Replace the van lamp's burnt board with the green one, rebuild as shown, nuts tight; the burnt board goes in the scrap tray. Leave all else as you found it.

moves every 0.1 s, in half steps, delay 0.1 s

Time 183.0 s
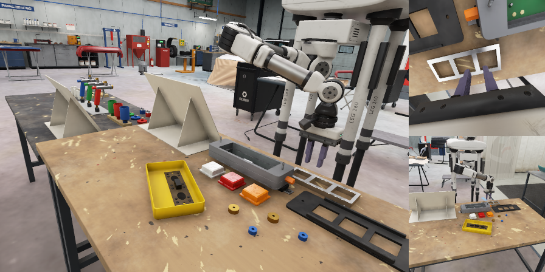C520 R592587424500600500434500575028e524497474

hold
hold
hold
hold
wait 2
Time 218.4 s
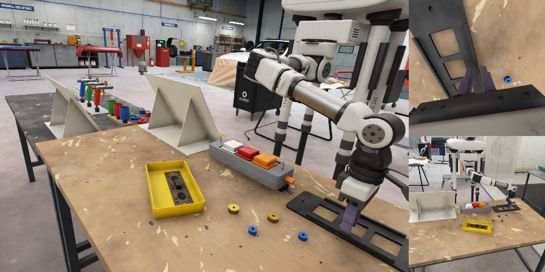C520 R587595362500600500425500433022e543514437

R500524500
R500512500
hold
hold
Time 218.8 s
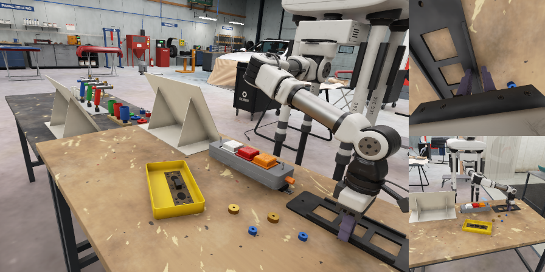C520 R587599362500600500425500433022e543516437

R500500500500500500478
hold
hold
hold
hold
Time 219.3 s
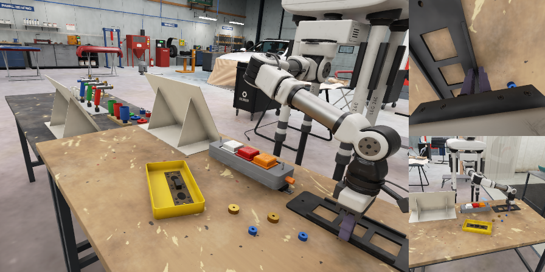C520 R587599362500600500425500433007e543516437

hold
R500496500
R500480500
R500456502
R500426502
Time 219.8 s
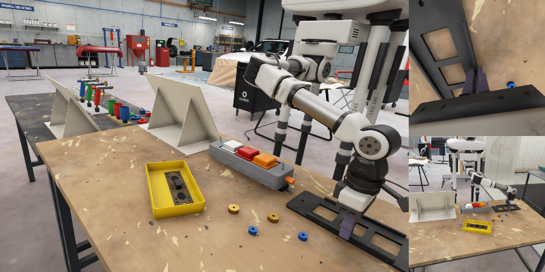C520 R587597362499600500425499433006e543514438

R494404504
R485398519
R470406538
R451430559
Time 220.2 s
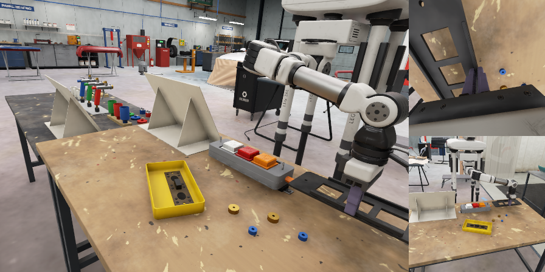C520 R585578364499600499425499433006e539502444

R438456573
R432480584
R429494588
R429500588
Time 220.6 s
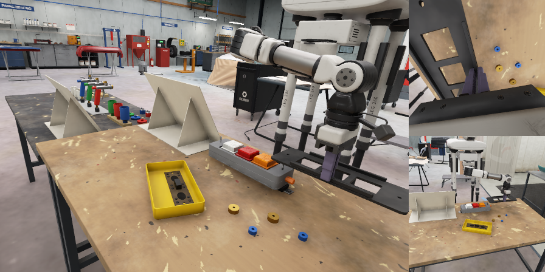C520 R572570380500600499425499433006e528497462

R428500586e461502600
R428500586
R429500588
R429500588
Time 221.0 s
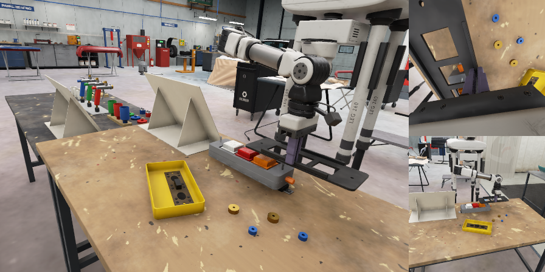C520 R557570399500600499425499433006e522497485

R428500586
R428500586
R430500586
R434506582
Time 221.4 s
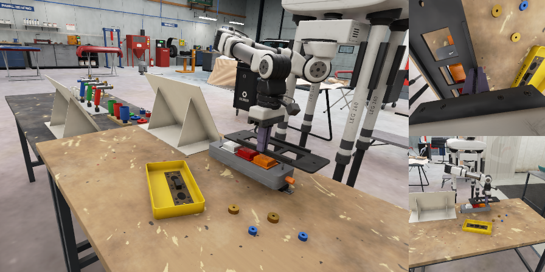C520 R542570417500600499425499433006e521497507

R442516571
R462528546
R485532519
R498522504
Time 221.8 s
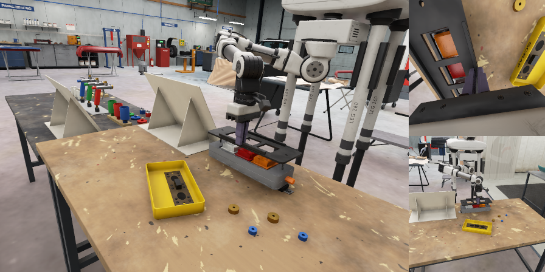C520 R532574430500600499425500433006e522499519

R500508500
hold
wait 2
R500500500
R500502500
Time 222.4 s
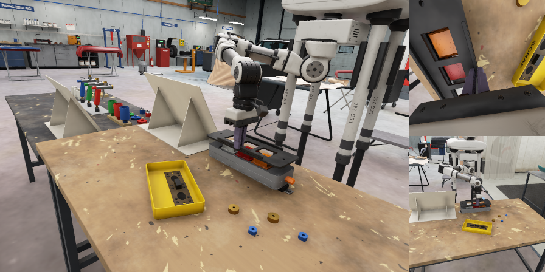C520 R531576430500600500425500433006e522500518

R500504500
R502504500
R502506500
R500508500
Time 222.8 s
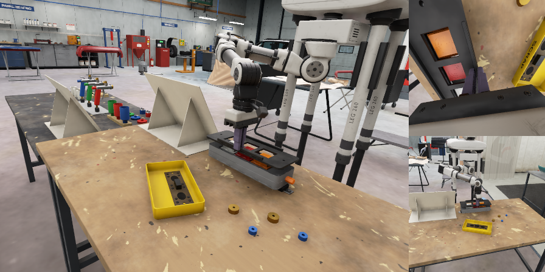C520 R532578430500600500425500433006e522500518

R500510500
R500510500
R500510500
R500510500
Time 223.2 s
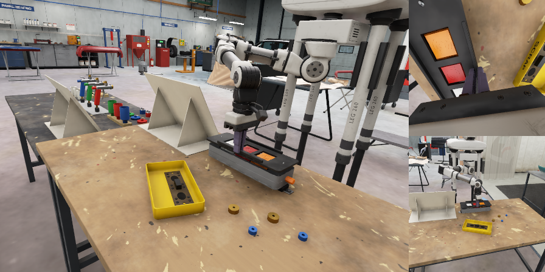C520 R531580430500600500425500433006e521502518

R500510500
R500510500
R500510500
R500510500
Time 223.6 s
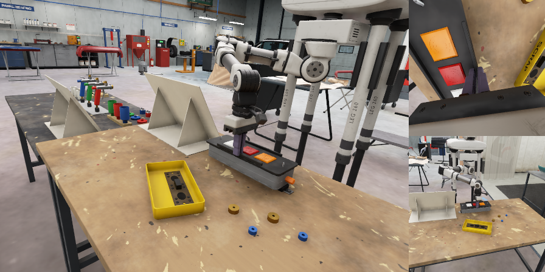C520 R531583430500600500425500433006e521503517

R500510500
R500508500
hold
hold
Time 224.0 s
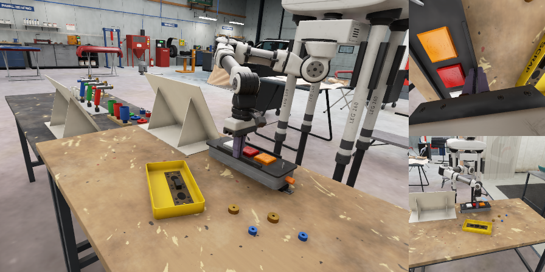C520 R531584430500600500425500433006e521504517

R500498500
hold
hold
hold
R500500500500500500516
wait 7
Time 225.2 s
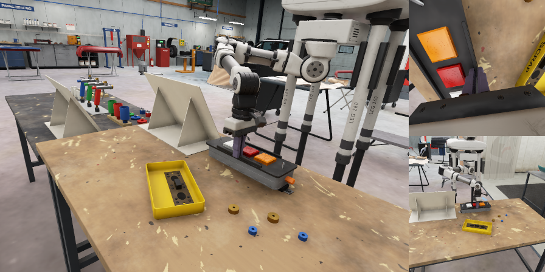C520 R531584430500600500425500433018e521504517

hold
hold
R500494500
R500478500
R502460492500498500511
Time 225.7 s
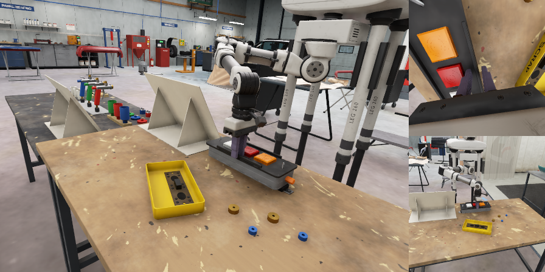C520 R531583430500600500425500433022e521502517

R501446472
R501448446500496500500
R502470418500494500500
R503492400500492500500
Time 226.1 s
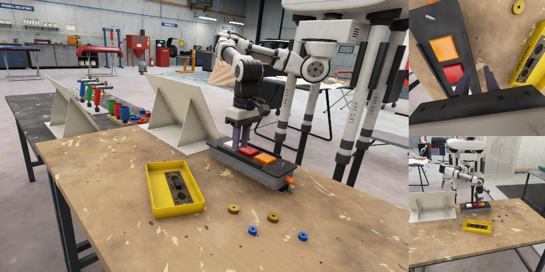C520 R532573422500600500427500432033e520499508

R504500392500490500500
R504500392500490500500
R504500392500492500500
R502502392500492500500
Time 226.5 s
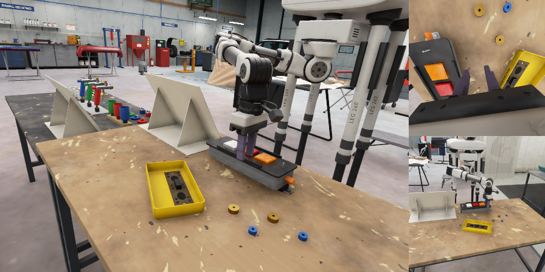C520 R532572399500600500432501427033e521501485

R502502392498492500500
R502506394498490502500
R502518396500490502500
R503538408500492500500
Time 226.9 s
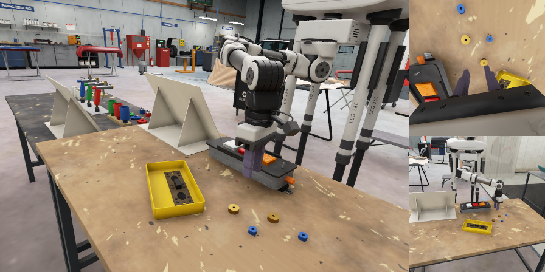C520 R533573376500600500437500423033e527505463

R502562434498496500500
R500574460
R497564484
R498542496
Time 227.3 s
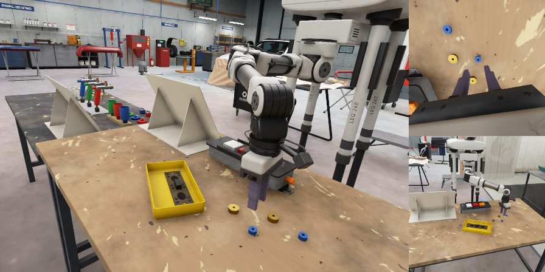C520 R534586363501600500439501421033e531514453

R498518500
hold
R500500500
hold
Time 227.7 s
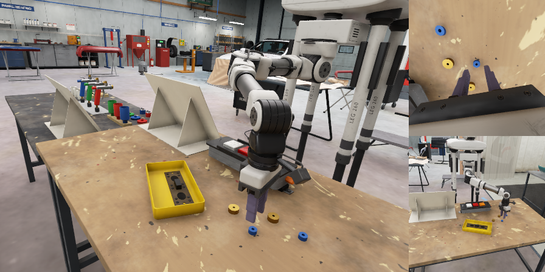C520 R533589363500600500439500421033e531515453

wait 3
R500514500
R500530500
R500542500
R500542500
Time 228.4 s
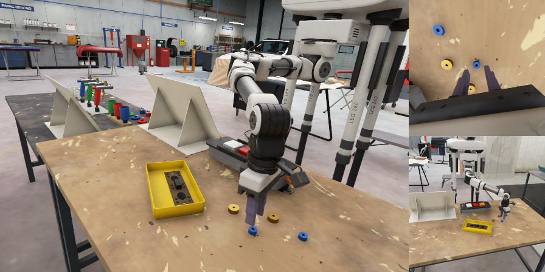C520 R533593363500600500439500421033e532517452

R500536500
R500526500
R500514500
hold
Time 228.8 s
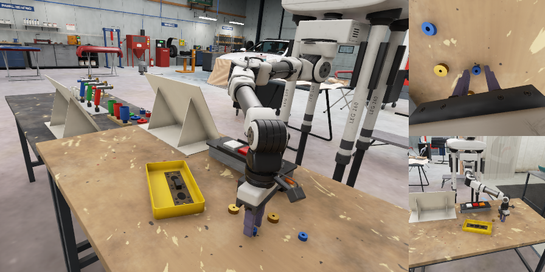C520 R533600363500600500439500421033e532521452

hold
hold
R500500500500498500480
hold
R500500500500500500500
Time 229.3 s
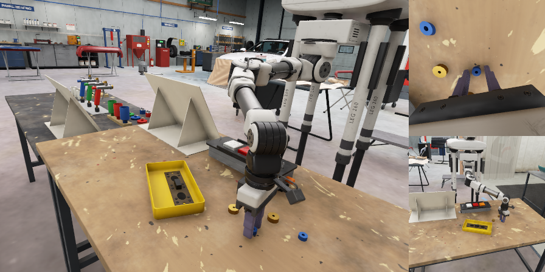C520 R533600363500600500439500420033e532521452

hold
hold
hold
R500488500500500500493
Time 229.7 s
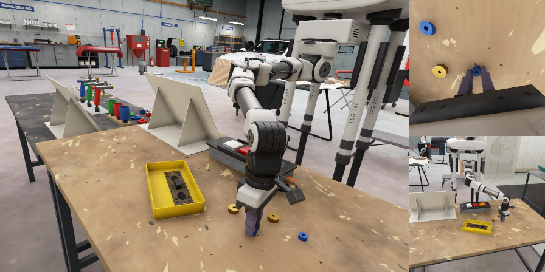C520 R533600363500600500439500421019e532521452

R500468500500500500504
R500440500
R500412504
R497400518
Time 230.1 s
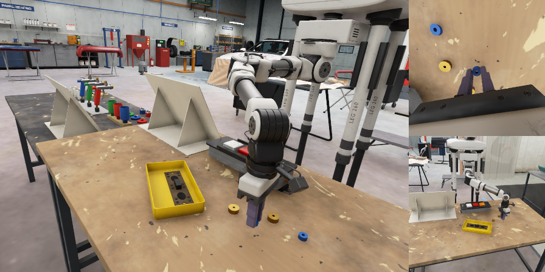C520 R533589364500600500439500421019e531514453

R494400540
R491422563502482500500
R488450579502448500500
R487476593500428500500
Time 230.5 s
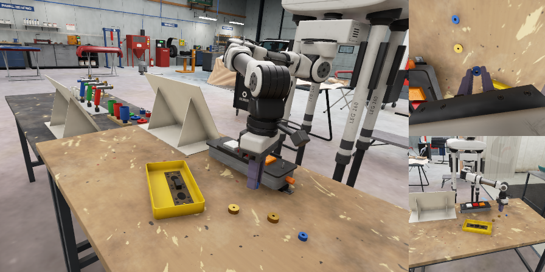C520 R532572375499600500453500412019e526504466

R486492605500430500500
R484498613502434500500
R484502615502436500500
R484502615502438498500
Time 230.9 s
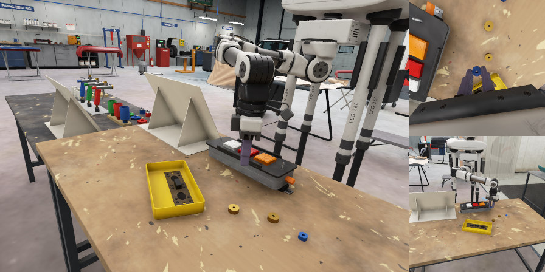C520 R529571398499600499501499400019e520502489

R484502617502438498500
R484502617502438500500
R484502615502436500500
R484502615502436500500
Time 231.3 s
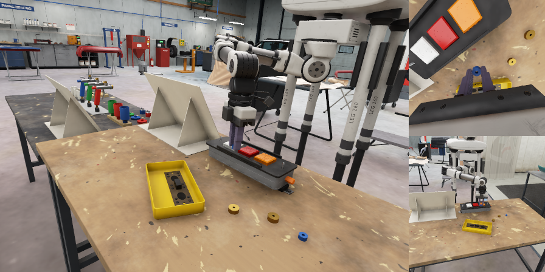C520 R525571423499600500544500410019e520502513

R482502615502438500500
R482502615500438500500
R484502615500438500500e542516610
R486504607502440500500e546514602
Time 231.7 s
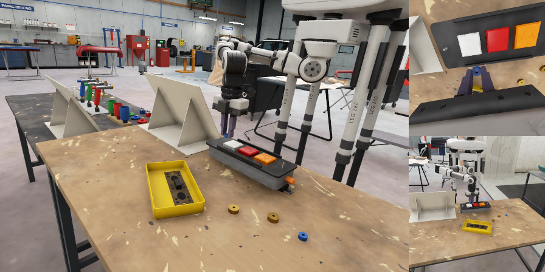C520 R522571447500600499580500439019e528504538

R487512597502446500500
R490524571502460500500
R494534538502480500500
R499530512
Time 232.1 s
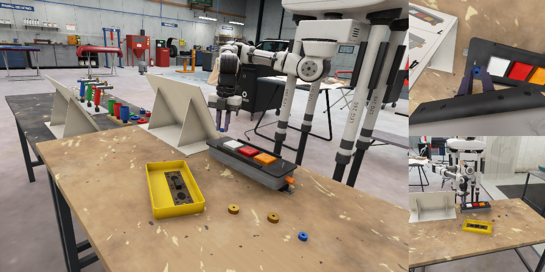C520 R520576462500600500594500465019e535507551

R500516502
R500504500
hold
hold
hold
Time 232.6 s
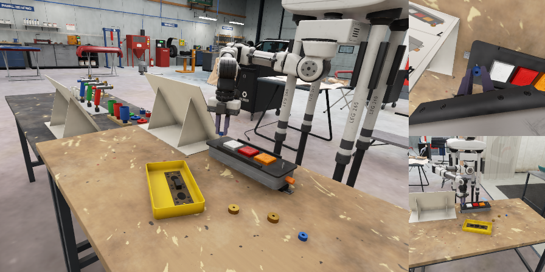C520 R520578463500600500594500465019e535507551

R500502500
R500506500
R500506500
R500508500
R500510500
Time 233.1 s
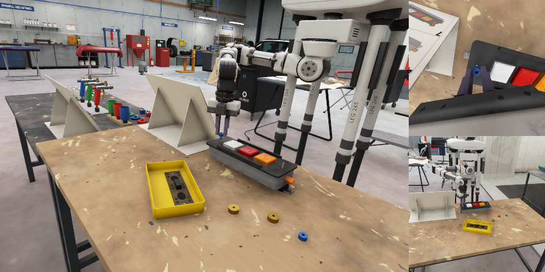C520 R520579463500600500594500465019e535508551

R500512500
R500514500
R500512500
R500510500
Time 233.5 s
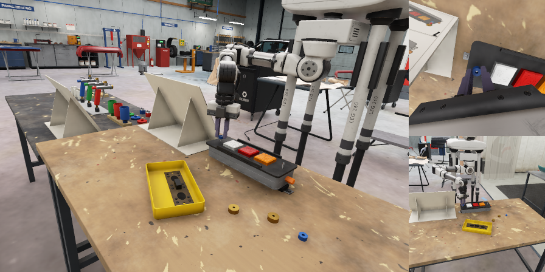C520 R520581463500600500594500465019e535509551

R500510500
R500512500
R500512500
R500508500
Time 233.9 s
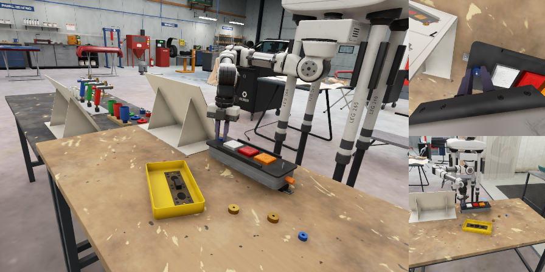C520 R520584463500600500594500465019e535510551

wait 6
R500500500
hold
hold
hold
R500500500500500500514
hold
hold
hold
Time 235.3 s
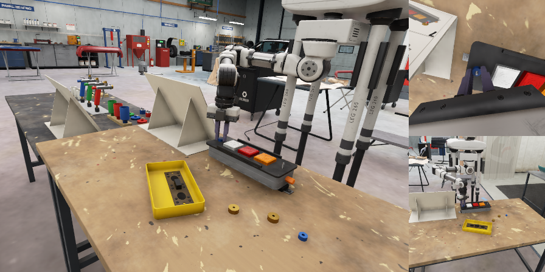C520 R520584463500600500594500465019e535510551

hold
hold
R500496500
R500482500
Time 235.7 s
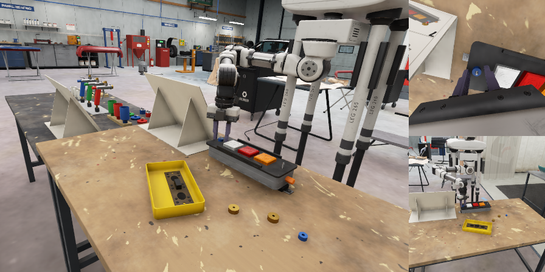C520 R520584463500600500594500465033e535510551

R502464496
R509448477
R520446455
R530466428
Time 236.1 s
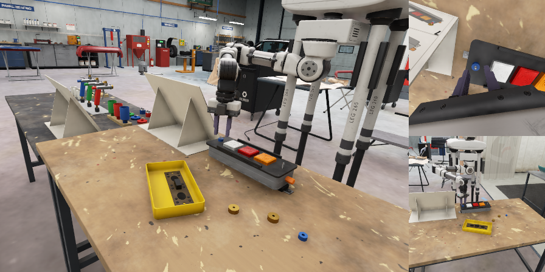C520 R521575460500600500594500465033e533505548

R537490410
R541500402
R541502402
R541500402
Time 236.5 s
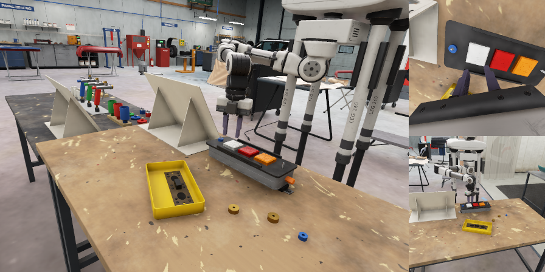C520 R529572441500600501594501465033e524504528

R541500402
R541500402
R541500402
R541500402498500498500
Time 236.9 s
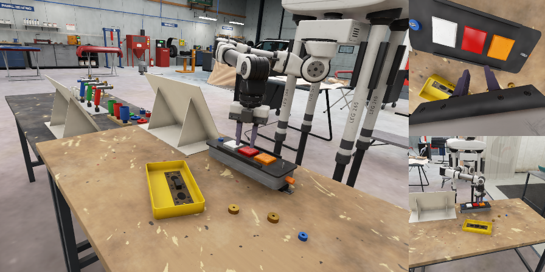C520 R538573420500600501594501465033e519504505

R541500402
R541500402
R543500402
R541500404
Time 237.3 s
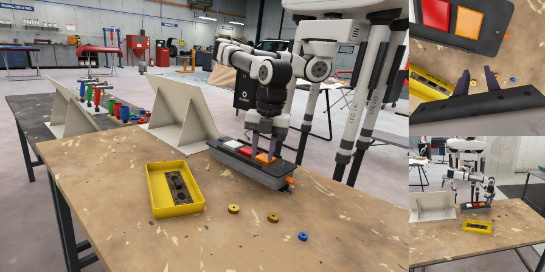C520 R546573399500600500594500465033e520506482

R541500404
R541500402
R541504402
R539516406
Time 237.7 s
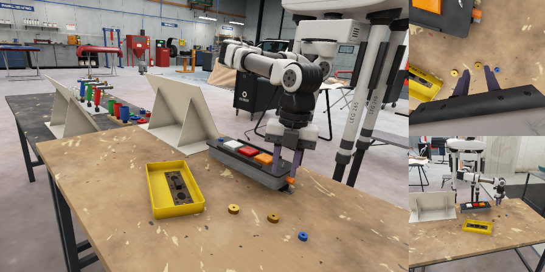C520 R555573378500600501594500465033e527507461

R535532414
R527556436
R516572461
R505566482
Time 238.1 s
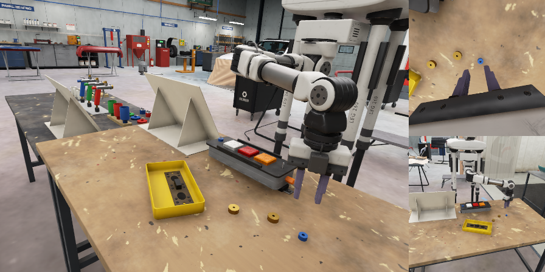C520 R562581362500600501594500465033e535513447

R500544494
R500522500
R500506500
hold
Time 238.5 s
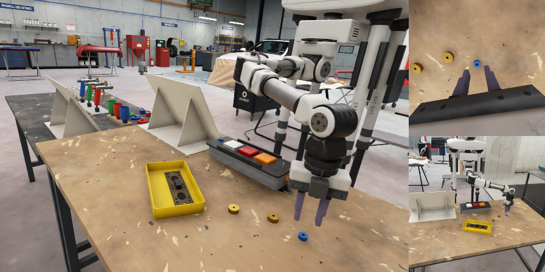C520 R562589361500600500594500465033e536516446

hold
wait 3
R500514500
R500530500
R500542500
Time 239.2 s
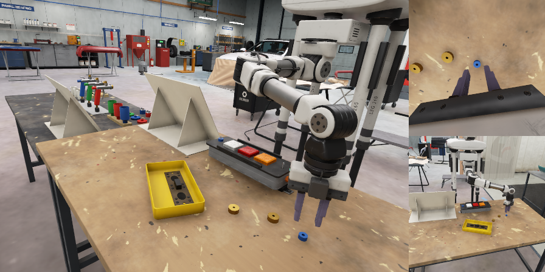C520 R562591361500600500594500465033e536518446

R500542498
R500536498
R500526500
R500514500
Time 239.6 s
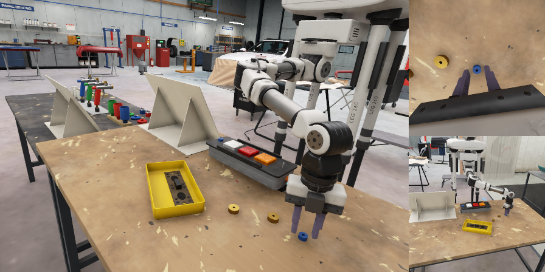C520 R562599361500600500594500465033e536522446

hold
hold
hold
R500500500500502500480
hold
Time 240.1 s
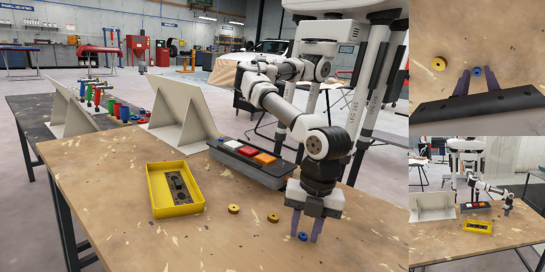C520 R562600361500600500593500464033e536522446

hold
hold
hold
hold
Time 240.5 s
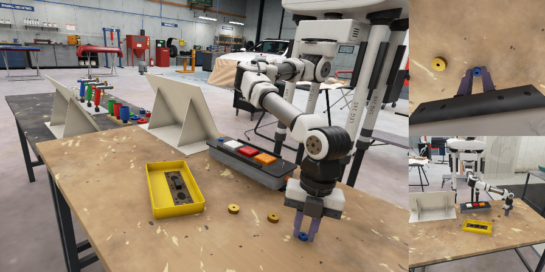C520 R562600361500600500593500464019e536522446

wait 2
R500488500500500500494
R500468500
R500438500e494476506
R500412504
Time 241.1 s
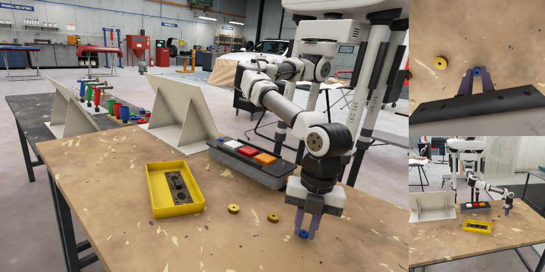C520 R562596361500600500593500464019e536519446

R499402518
R500404540
R502422568502492500500
R503448590502480500500
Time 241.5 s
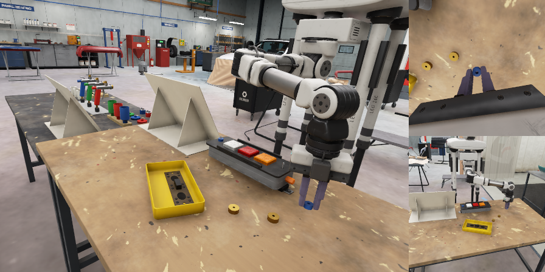C520 R562576366500600499593500465019e531509454

R504474604500472500500
R504492612500474500500
R504500616502478500500
R504502616502478500500
